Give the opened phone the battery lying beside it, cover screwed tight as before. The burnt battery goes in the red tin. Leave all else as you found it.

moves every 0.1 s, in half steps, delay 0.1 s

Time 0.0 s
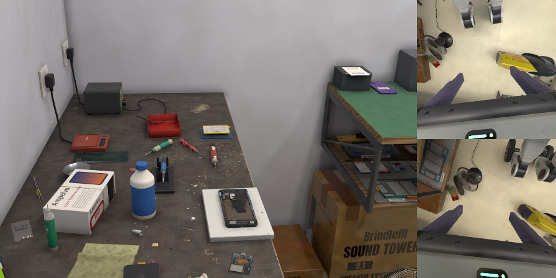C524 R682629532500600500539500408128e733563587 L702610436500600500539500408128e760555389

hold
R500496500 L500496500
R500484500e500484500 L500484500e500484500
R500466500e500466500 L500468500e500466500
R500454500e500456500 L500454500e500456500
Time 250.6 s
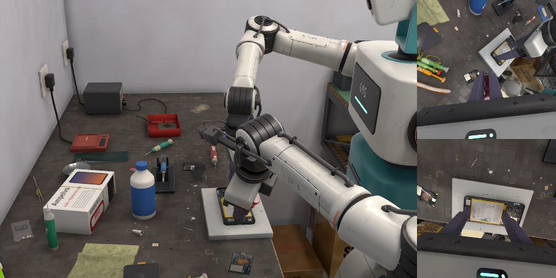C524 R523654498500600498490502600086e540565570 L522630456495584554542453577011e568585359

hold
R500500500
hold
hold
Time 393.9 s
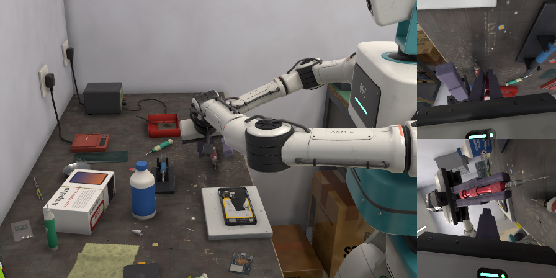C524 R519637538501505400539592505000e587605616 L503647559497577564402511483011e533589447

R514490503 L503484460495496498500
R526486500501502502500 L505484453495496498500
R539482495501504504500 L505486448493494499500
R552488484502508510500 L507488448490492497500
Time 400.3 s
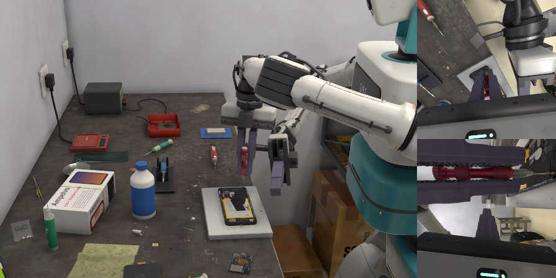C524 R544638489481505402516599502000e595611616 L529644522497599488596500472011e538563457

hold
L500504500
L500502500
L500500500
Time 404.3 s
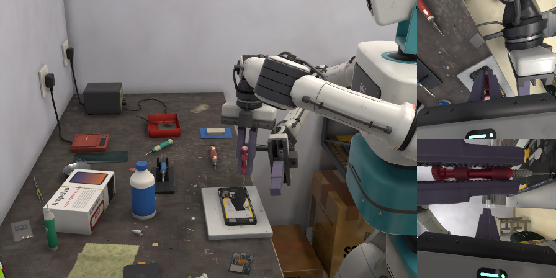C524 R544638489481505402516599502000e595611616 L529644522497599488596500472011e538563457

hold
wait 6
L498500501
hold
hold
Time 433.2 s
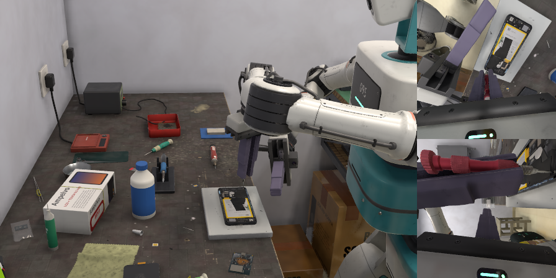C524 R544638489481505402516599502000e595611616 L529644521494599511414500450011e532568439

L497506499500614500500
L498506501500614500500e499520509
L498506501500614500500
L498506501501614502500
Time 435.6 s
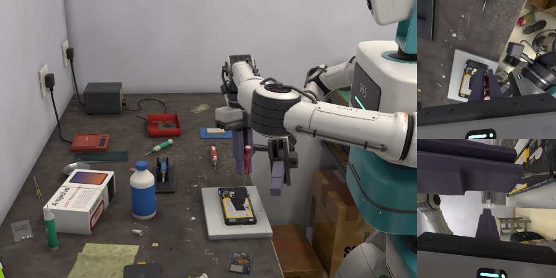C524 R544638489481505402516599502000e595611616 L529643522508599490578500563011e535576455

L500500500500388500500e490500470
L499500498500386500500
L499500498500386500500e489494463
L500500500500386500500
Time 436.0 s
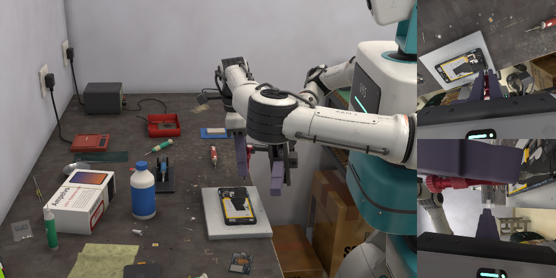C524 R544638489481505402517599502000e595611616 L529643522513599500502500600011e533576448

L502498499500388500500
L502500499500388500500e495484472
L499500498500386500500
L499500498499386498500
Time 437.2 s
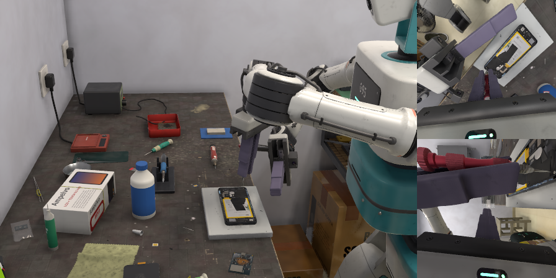C524 R544638489481505402516599502000e595611616 L529643522489599506449500414011e533564443

L501500502500388500500e514484535
L501500502501388502500
L501498502501386502500
L500500500500386500500e512496530
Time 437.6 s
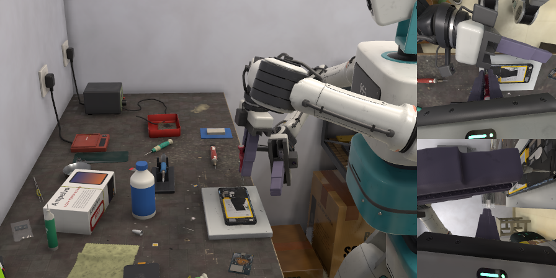C524 R544638489481505402516599502000e595611616 L529643522488599496533500405011e536562451

L498500501500386500500
L499500503501396502500
L500500500501436502500
hold
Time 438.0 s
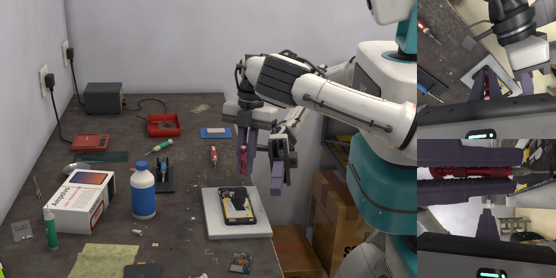C524 R544638489481505402516599502000e595611616 L529643522495599488593500462011e538562457

hold
L500500500500500500500
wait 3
L501500502
L501502502
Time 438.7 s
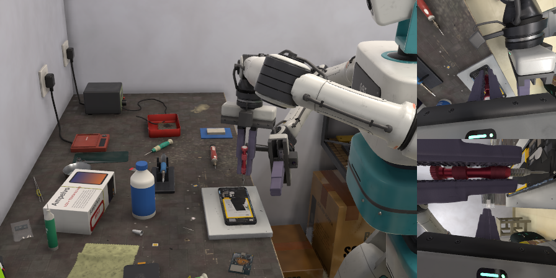C524 R544638489481505402517599502000e595611616 L529643522496599488596500472011e538562457

L500504500
L500508500
L500510500
hold
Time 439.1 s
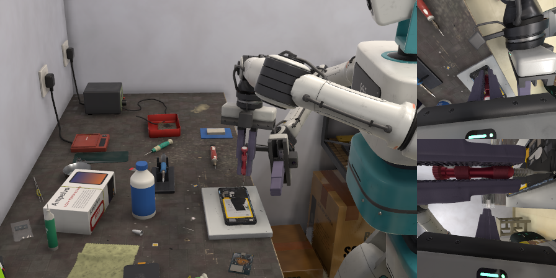C524 R544638489481505402516599502000e595611616 L529644522496599488596500471011e538563457

hold
L500504500500548500500
L502504499499596498500
L502504499499612498500
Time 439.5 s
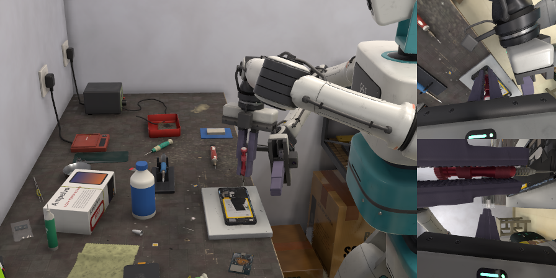C524 R544638489481505402516599502000e595611616 L529644522493599489586500448011e538563457

L502506499499614498500
L501504497499614498500e487506467
L501504497499616498500
L499506498499616498500e488508464
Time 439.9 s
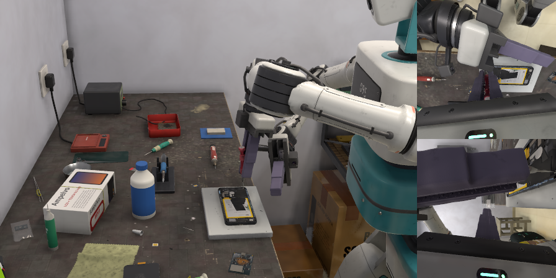C524 R544638489481505402516599502000e595611616 L529644522487599498516500401011e535564451

L499506498499614498500
L499506498499614498500
L499506498498614501500e491520471
L499506498500614500500
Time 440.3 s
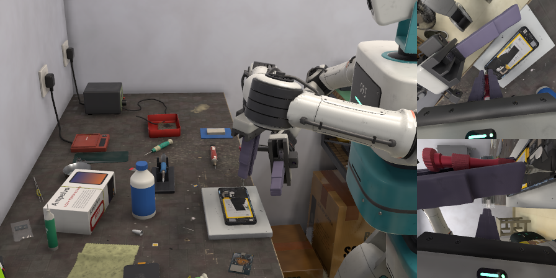C524 R544638489481505402516599502000e595611616 L529644522491599509434500424011e532567442

L497506499500616500500e494520479
L497506499500616500500
L498506501498614501500
L498506501498614501500
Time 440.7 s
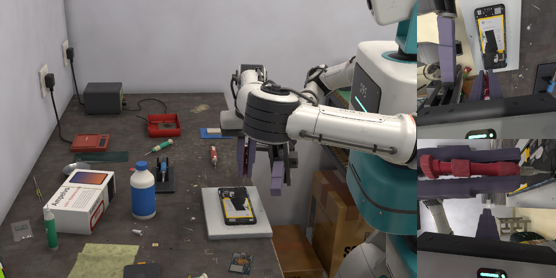C524 R544638489480505402516599502000e595611616 L529644521501599513400500502011e531571438

L498506501500616500500e502514514
L498506501502616499500
L498506501501614502500
L499506503501614502500
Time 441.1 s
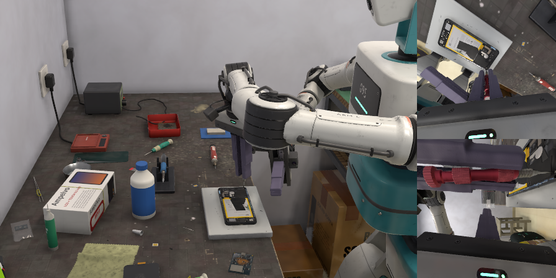C524 R544638489481505402516599502000e595611616 L529644522511599508438501578011e531575441

L499504503500614500500e509508537
L501504502502614499500
L501506502502616499500e510502530
L501504502500616500500
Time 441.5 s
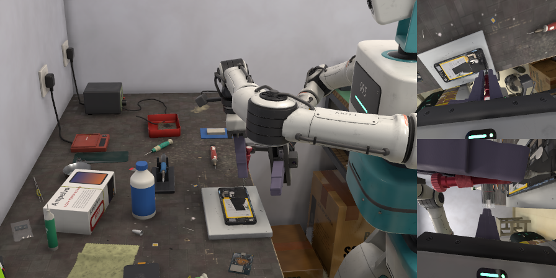C524 R544638489481505402516599502000e595610616 L528644522513599497520500598011e533577449

L501504502500614500500
L503504501502614499500e507494519
L503504501502606499500
L503504501500566500500
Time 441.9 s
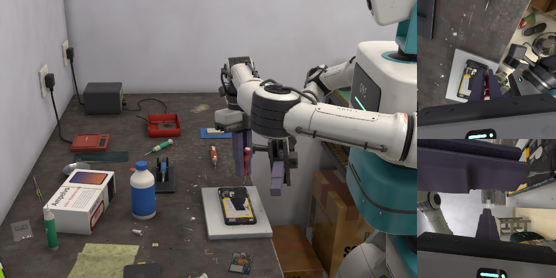C524 R544638489480505402517599502000e595611616 L529644522506599489588500548011e535576455

L502504499499524498500
hold
hold
L500498500
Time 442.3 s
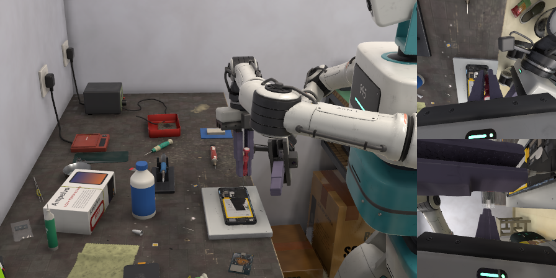C524 R544638489480505402516599502000e595611616 L529644522504599488595500530011e536576456

L500492500500492500500
L500492500500450500500
L499498498500408500500e495500487
L499500498500390500500
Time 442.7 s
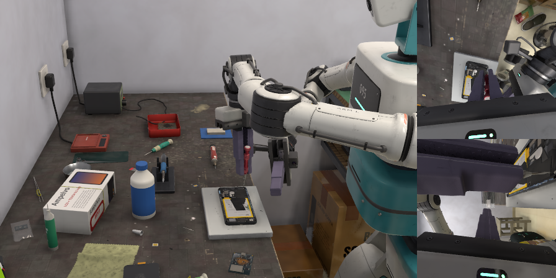C524 R544638489481505402516599502000e595611616 L529643522507599489584500554011e535576456

L499500498501388502500
L500500500500388500500e490498470
L500500500500388500500
L499500498500386500500
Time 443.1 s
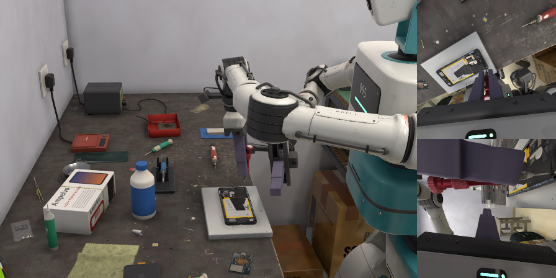C524 R544638489481505402516599502000e595611616 L529643522513599499513500599011e533576450

L500500500500386500500e491496463
L500500500499386498500
L502500499499388498500e495486472
L501500497500388500500
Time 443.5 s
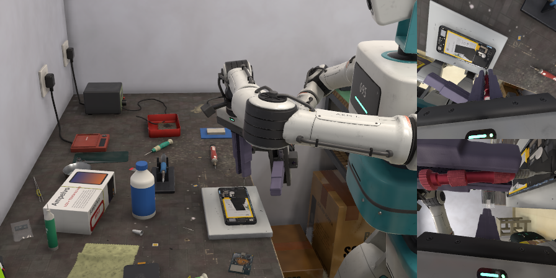C524 R544638489481505402516599502000e595611616 L529643522510599509432500574011e531575442

L502498499498386501500
L501500502499386498500e502474495
L500500500499386498500
L502498499500386500500
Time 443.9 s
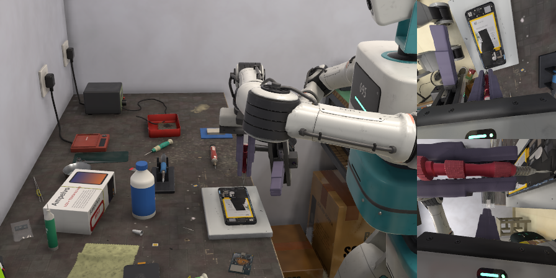C524 R544638489481505402517599502000e595611616 L529643522500599513400500496011e531571438

L502500499500386500500
L500500500500386500500e508480525
L501500502500386500500
L501500502500386500500e512480534
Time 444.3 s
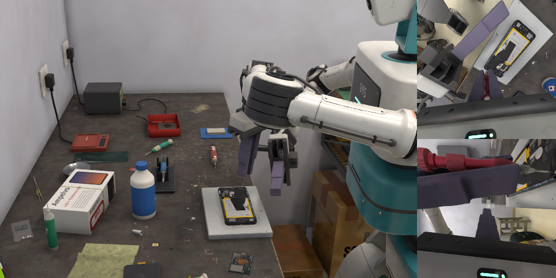C524 R544638489481505402517599502000e595611616 L529643522490599508439500420011e532566442

L500500500500386500500
L500500500500386500500
L501500502501386502500e514490535
L501500502501388502500
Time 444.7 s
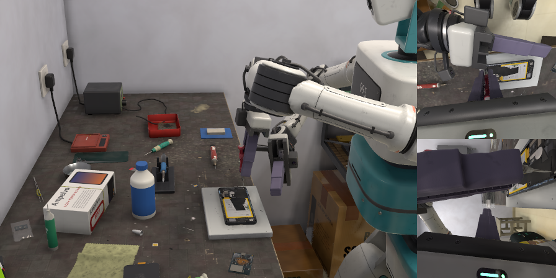C524 R544638489481505402516599502000e595611616 L529643522488599497523499403011e535563449

L498498501500388500500
L498500501502386499500e510498524
L500500500501394502500
L500500500501436502500
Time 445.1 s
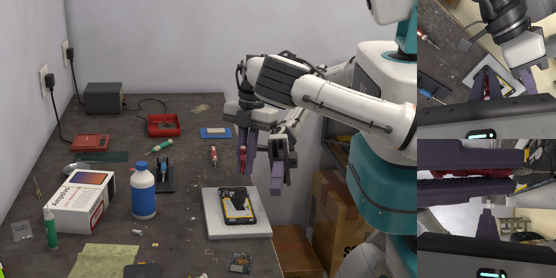C524 R544638489481505402517599502000e595611616 L529643522494599489589500454011e538562456

hold
L500500500500498500500
L500500500500500500500
hold
L500500500
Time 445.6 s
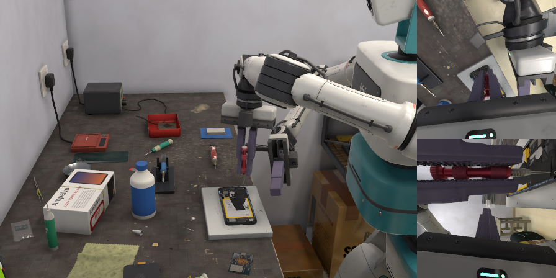C524 R544638489481505402516599502000e595611616 L529643522496599488596500471011e538562457

hold
L500502500
L500504500
L500506500
L500508500
L500506500e497510499
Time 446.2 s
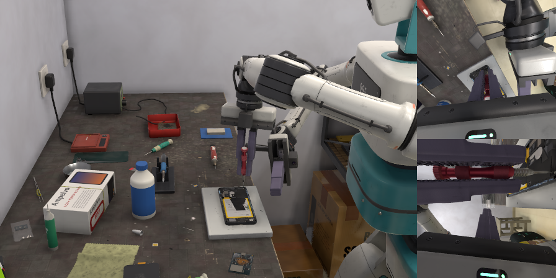C524 R544638489481505402516599502000e595611616 L529644522496599488596500471011e538563457

Le497510499
hold
hold
L500504500500548500500
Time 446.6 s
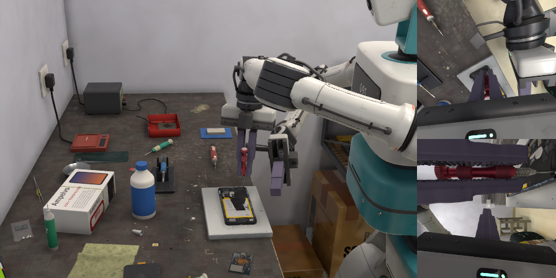C524 R544638489481505402516599502000e595611616 L529644522496599488596500471011e538564457

L502504499500596500500
L502504499499612498500e491500478
L502504499499614498500
L502504499499614498500
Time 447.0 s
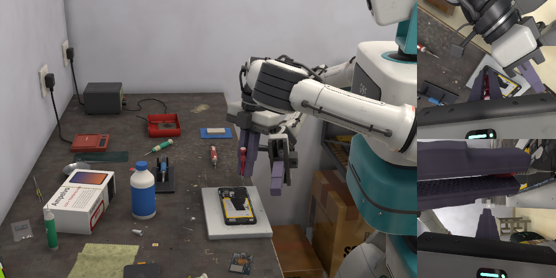C524 R544638489481505402516599502000e595611616 L529644522490599492565501424011e536564454

L501504497499614498500e487508468
L501506497499616498500
L501506497497616499500e488512466
L499504498497614499500
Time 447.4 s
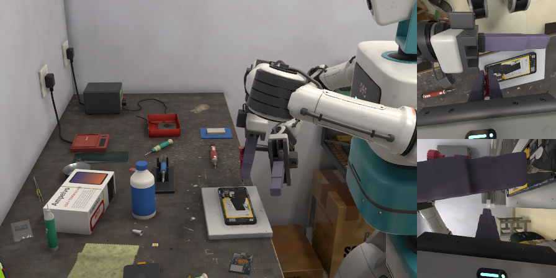C524 R544638489481505402516599502000e595611616 L529644522487599503483501401011e534565446

L499506498497614499500
L499506498500614500500e491522473
L499506498500616500500
L499506498500616500500
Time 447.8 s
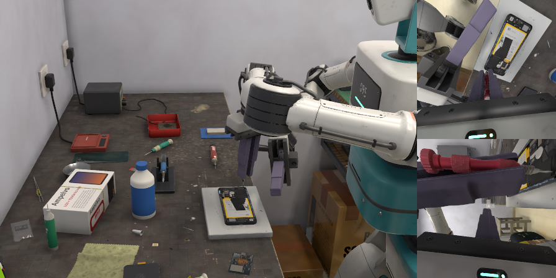C524 R544638489481505402516599502000e595611616 L529644522494599511414500449011e531569440

L497506499498614501500e498518501
L498506501498614501500
L498506501500616500500
L498506501500616500500e503518523
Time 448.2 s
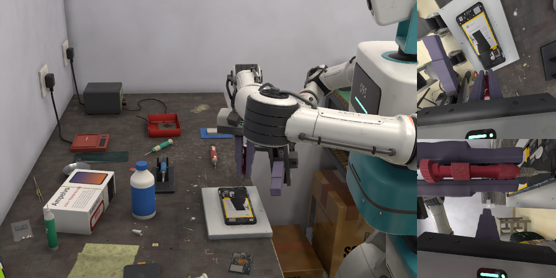C524 R544638489481505402516599502000e595611616 L529644522504599512406500534011e531573439

L498506501501614502500
L498504501501614502500
L499504503500614500500e509508537
L501504502500614500500
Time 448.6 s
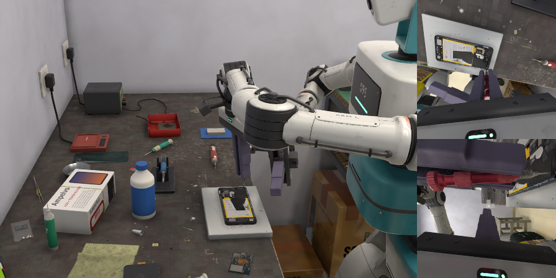C524 R544638489480505402516599502000e595611616 L529644522512599504466500594011e532577445

L501504502502616499500e510502530
L501504502502616499500
L501504502500614500500e510498526
L503504501500614500500
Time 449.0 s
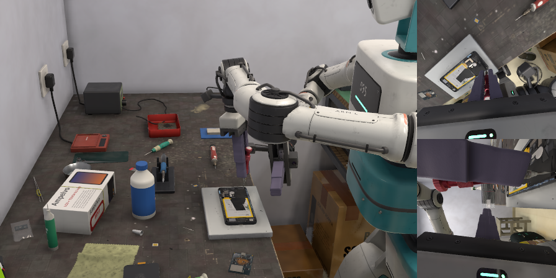C524 R544638489481505402516599502000e595610616 L529644522511599494550500586011e534577452

L503504501500608500500
L502504499499568498500e503496503
hold
hold
